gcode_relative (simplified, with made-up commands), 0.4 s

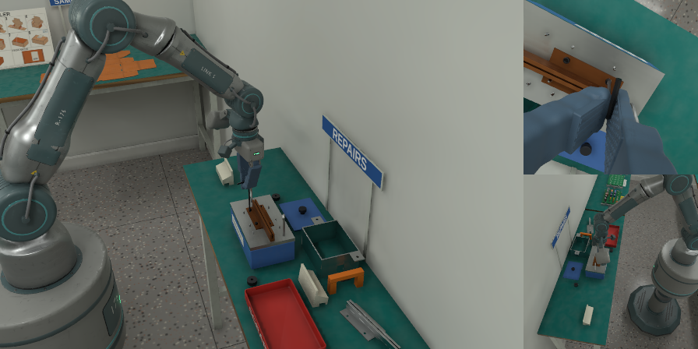R 519 216 169, -1 0 -100, -35 94 1, 3. Base. Camera 438 -901 898, 9 84 -53, 99 -13 -3

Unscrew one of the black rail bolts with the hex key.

G91 G1 X1.9 Y0.2 Z12.1 A0.0 B0.0 C0.0 S0.1
